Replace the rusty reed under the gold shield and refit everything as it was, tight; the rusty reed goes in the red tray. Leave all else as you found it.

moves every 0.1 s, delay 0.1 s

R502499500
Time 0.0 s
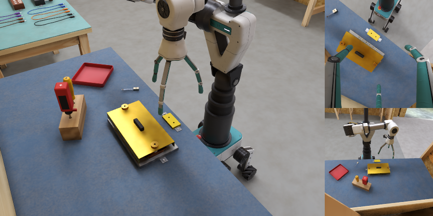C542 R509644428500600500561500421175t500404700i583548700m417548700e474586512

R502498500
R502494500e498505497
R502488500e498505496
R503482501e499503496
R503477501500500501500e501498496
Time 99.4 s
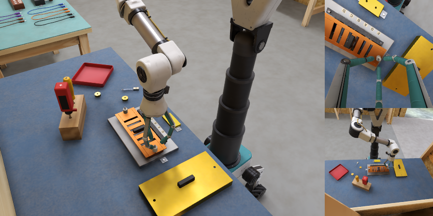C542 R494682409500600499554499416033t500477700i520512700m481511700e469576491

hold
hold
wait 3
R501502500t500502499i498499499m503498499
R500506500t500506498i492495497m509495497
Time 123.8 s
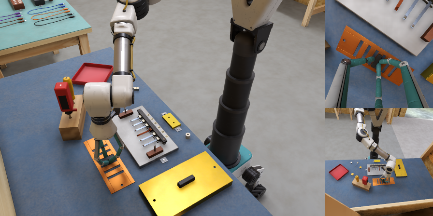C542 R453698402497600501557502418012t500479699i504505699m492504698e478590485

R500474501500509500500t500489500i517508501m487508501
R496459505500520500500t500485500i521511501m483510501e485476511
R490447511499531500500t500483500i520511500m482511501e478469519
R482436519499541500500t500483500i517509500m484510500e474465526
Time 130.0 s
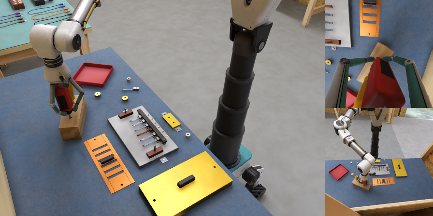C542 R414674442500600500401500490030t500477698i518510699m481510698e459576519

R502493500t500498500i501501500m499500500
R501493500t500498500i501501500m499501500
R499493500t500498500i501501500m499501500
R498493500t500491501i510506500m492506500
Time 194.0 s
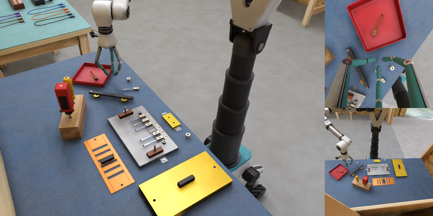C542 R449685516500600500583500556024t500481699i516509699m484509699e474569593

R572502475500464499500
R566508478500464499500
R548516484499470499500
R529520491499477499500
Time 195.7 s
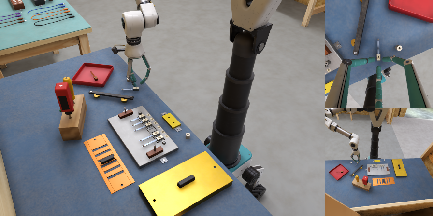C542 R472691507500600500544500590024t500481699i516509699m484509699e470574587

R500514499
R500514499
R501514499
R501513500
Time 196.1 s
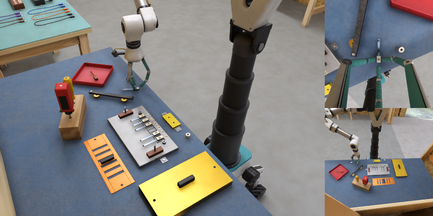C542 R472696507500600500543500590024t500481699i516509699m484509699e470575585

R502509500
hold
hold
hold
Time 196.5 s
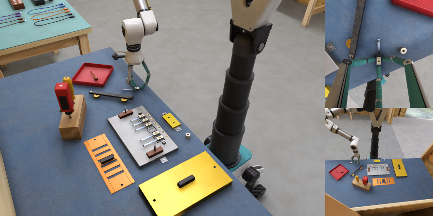C542 R472699507500600500543500590024t500481699i516509699m484509699e469577584

hold
Rt500503500i496498500m504498500
hold
Rt500503500i496498500m504498500
Rt500503500
Rt500501500i498499499m502499499
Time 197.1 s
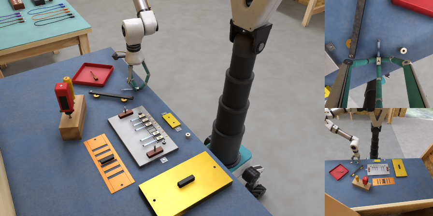C542 R472699507500600500543500590017t500484699i512507699m488507699e469577584

Rt500504498i493496497m507496497
Rt500505498i492495497m508495497
Rm506496498
R501494500t500505499
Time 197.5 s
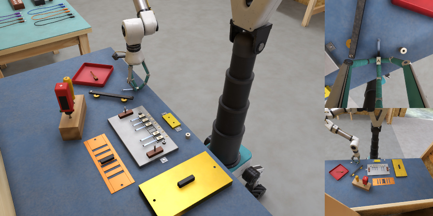C542 R472699507500600500543500590013t500485698i510507698m490506698e469577584

R501487500i494495498
R501478499
R502473500t500506498m506497498
R504468495499498501500i493494497
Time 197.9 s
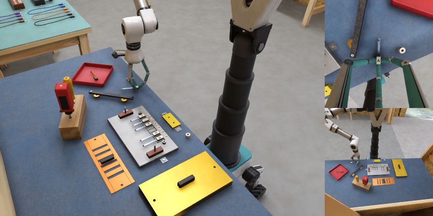C542 R472696507500600500543500590012t500485699i510506699m490505698e470576585

R506463487498494501500
R511464470496491502500e494488492
R518471450496488502500t500506498i492493497e484496471
R523479434495487502500m506496498e477500453
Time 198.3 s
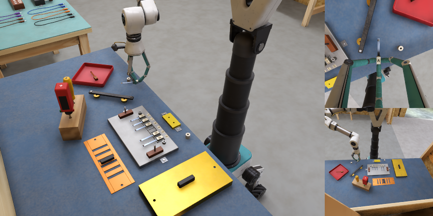C542 R473685504499600498539502592012t500486698i510506699m491506698e470572587

R526484425496486502500t500507498
R527487422495487503500m507496498
R528490421495487503500
R529495422494487503500i491492496
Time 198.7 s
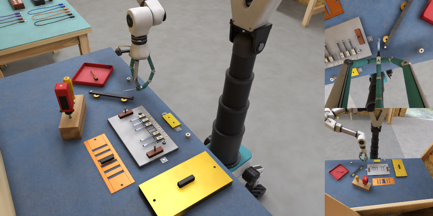C542 R479680481497600493525508597012t500486698i510506699m491505698e462573568

R529501422495486503500
R528508424495486504500t500508498
R527515426495486504500
R522521440495488504500
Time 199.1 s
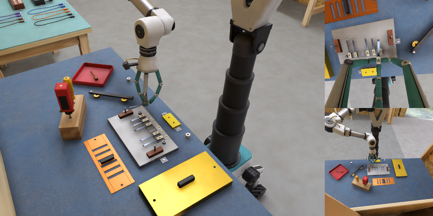C542 R487679456495599487510513599012t500486698i510506699m491505698e458578544

R515528461495490503500
R508529482496493502500
R504526495
R502517500
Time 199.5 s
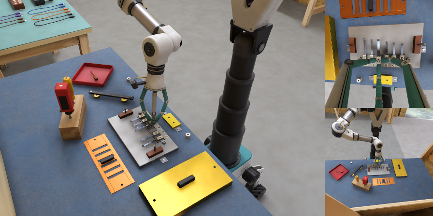C542 R492688439493598482497518598012t500486699i510506699m491505698e459584529

R501509501
hold
Rt500508497i491491495m507495497
hold
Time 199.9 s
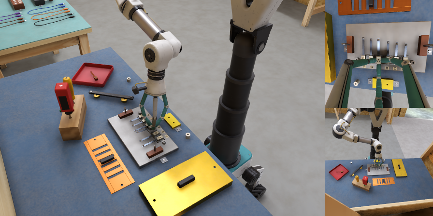C542 R492692439494598481496519598012t500486699i510506699m491505698e460587529

hold
hold
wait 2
R502501500500500502500e500499498
R503502500500501503500
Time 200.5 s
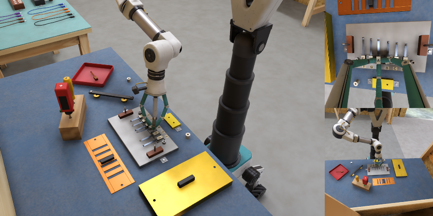C542 R492692439494598481496519598011t500486698i510505698m491505698e460587529

R503503500
R502502500i491491496m506496498
R501502500500500501500
R501502501
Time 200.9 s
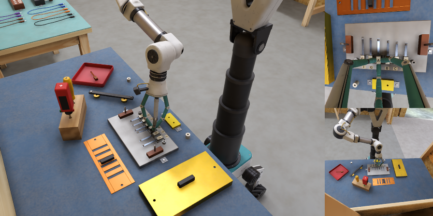C542 R493693439491598481496519598011t500486698i510505698m491505698e460588528

hold
R502500501
R502500502501500500500
R501500501503500499500
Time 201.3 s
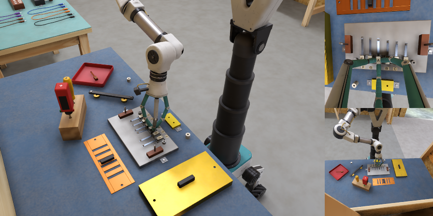C542 R493694440491598481496519598011t500486698i510505698m491505698e460588528

R501501499506500498500
R499501497510501496500
R499502495513501495500
R499502494514501495500i491492496m505498498
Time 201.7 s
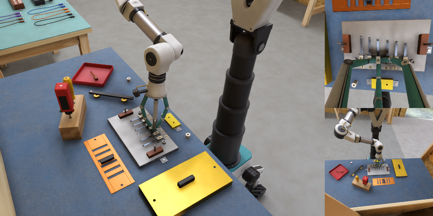C542 R493694440493599488497512599011t500485698i510504698m491504698e460587525

R500502495511501497500
hold
hold
Rt501510497m504497500
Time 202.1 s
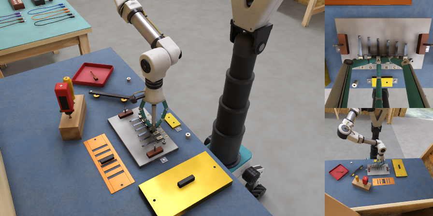C542 R493694439497600499498501600011t500485698i510505698m492505697e461584516

hold
hold
R501500500t500505499i495496498m502498500
R500499499t500499500i500499500m500500499
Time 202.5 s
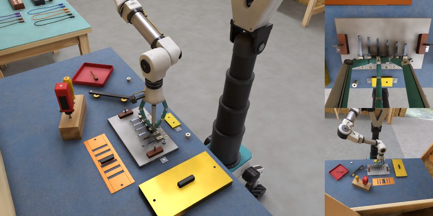C542 R493694439497600499498501600012t500485698i511505699m491505698e461584516

Ri501500500m499500500
hold
hold
R501499500
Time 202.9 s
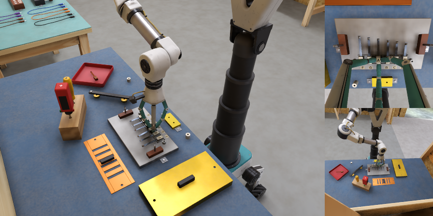C542 R492694439497600499498501600014t500484698i511506699m490505698e461584516

R501498500
hold
R501497500
R501496500
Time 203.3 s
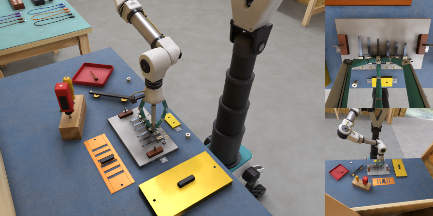C542 R492694439497600499498501600014t500484699i512506699m490505698e461584516

R501493500m501500499
R502490500i499499499
R507483503500500499500
R513479506501499498500
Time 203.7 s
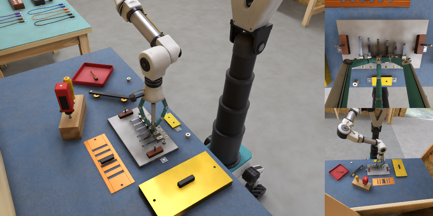C542 R492692439497600499498501600014t500484698i512506699m491505697e461583517

R518483509
R520490510502500498500i499498500
R515497508
R509499504t500502499
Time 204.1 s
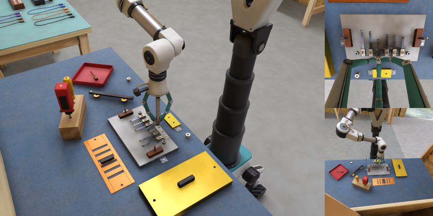C542 R498688442499600500498500600014t500484699i512506699m491505697e460581518

Ri498498499
hold
hold
Ri498498499
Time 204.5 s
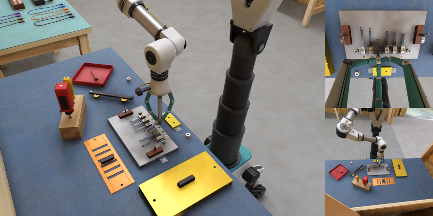C542 R499688443500600501498499600014t500484698i512505699m491505697e460581518

hold
Ri497498499
hold
Rt500501500
hold
Rm500500501
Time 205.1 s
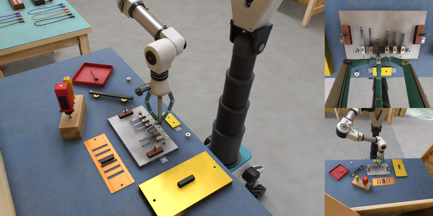C542 R499688443500600501498499600014t500484698i512506699m491506697e460581518

Rt500502500
hold
hold
Rm500500499
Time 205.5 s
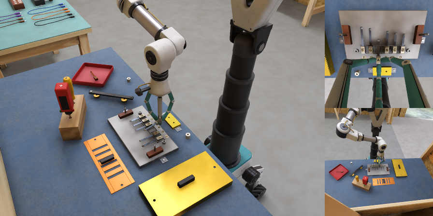C542 R499688443500600501498499600014t500484699i511506699m490506698e460581518

R501499500
R497500498498499499500
R493501497497499499500t500502499
R489503495496499498500
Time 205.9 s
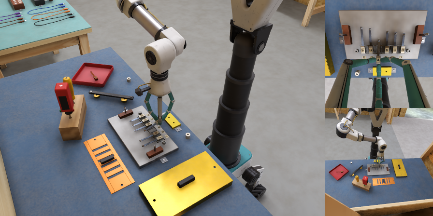C542 R498688442500600500497500600014t500484699i511506699m490506697e460581519

R487504495496499498500
R487505494496499498500
R489505495496499498500
R493506496
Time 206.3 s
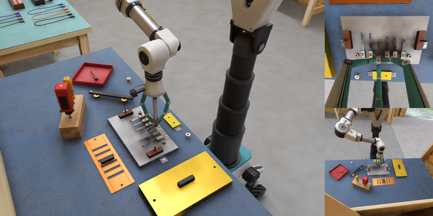C542 R494689441502600496496504600014t500484698i511506699m490506697e460582521

R496507498i498497499
hold
R501503500
hold
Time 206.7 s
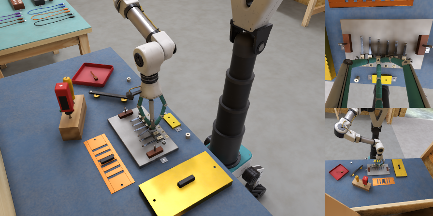C542 R492691439504600494496506600014t500484698i511506699m490506697e460583523

hold
hold
hold
Rt500502499
hold
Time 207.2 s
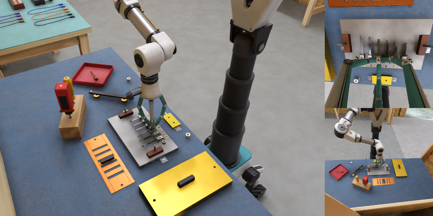C542 R492692439504600494496507600014t500484698i511506699m490506697e460583523

hold
hold
R502500499
R502501499501499500500t500502500
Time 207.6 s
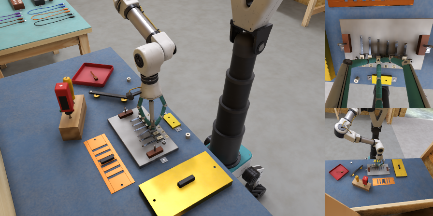C542 R492692439504600494496507600014t500484698i511506699m490506697e460583523

R502503499
R502503500
R502503500
hold
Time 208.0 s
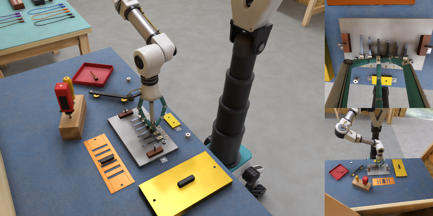C542 R492693439504600495495506600014t500484698i511506699m490506697e460584522

R501501500
R500500500501500501500
R501500498504500503500
R502500497507500505500i499497499
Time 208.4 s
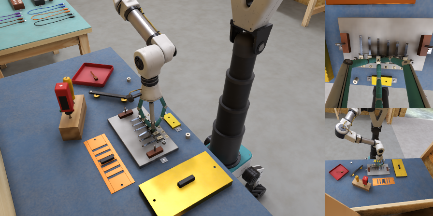C542 R492694439503600495495505600014t500484698i511505698m490506697e460584522

R503500496507500505500i499497499
Rt500503499
hold
hold
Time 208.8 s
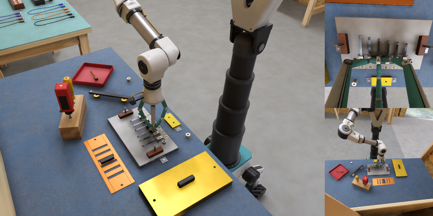C542 R492694439499600502495498600014t500485698i511505698m490506697e461584515

hold
hold
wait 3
Rt500500499i501498500m499500501
Rt500499500
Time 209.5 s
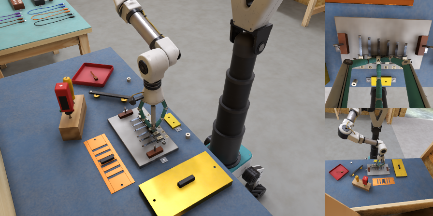C542 R492694439499600502495498600014t500485698i511505698m490506697e461584515

Rm499500500
R502498499
Ri501499500
Rt500500499
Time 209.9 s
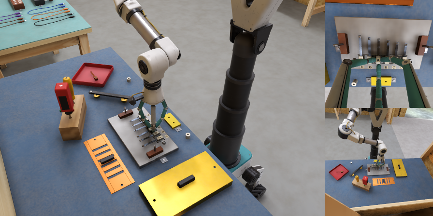C542 R492694439499600502495498600016t500483698i512505699m489506698e461584515

hold
Rt500499500i500500499
Rt500501501i500501500
Ri500502500
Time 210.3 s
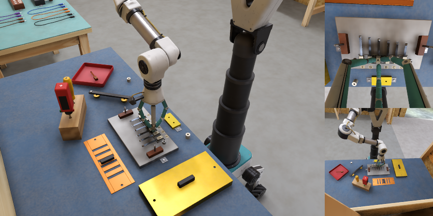C542 R492694439499600502495498600016t500483698i513505698m489506698e461583515

hold
hold
Rt500499501i502502501m497502501
R501498500t500498501i503502501m496503502
R501497500i503502501
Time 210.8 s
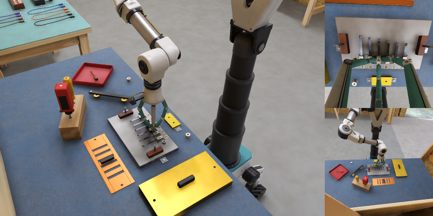C542 R492694439499600502495498600019t500484699i514507699m487507698e462583515

R501495500t500498500
R502493500i501501500m499501500
R503490501
R508485504
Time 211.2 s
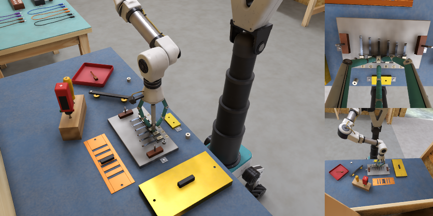C542 R492692439499600502495498600024t500482699i516509699m485509699e461583515

R513482508499500499500m499500500
R518485511
R518492512
R514497509
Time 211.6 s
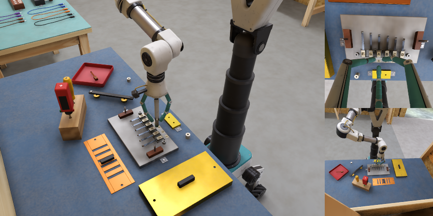C542 R496688441500600501495499600024t500481699i516509699m484509699e460581517

hold
hold
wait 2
R502499500499500500500
hold
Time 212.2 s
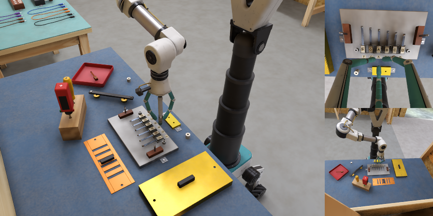C542 R499688443500600501495499600024t500481699i516509699m484509699e460581518

hold
hold
R495497504500510500500t500497500i503502500m497502500
R488495510500521500500t500495500i504503500m496502500e496497517
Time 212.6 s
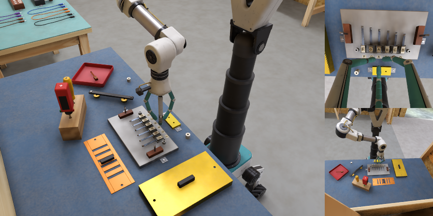C542 R499687443500600500495500600024t500481699i516509699m484509699e460581519

R477491519500539500500m497502500
R469488527500552500500
R462486532500563500500
R460485535500567500500
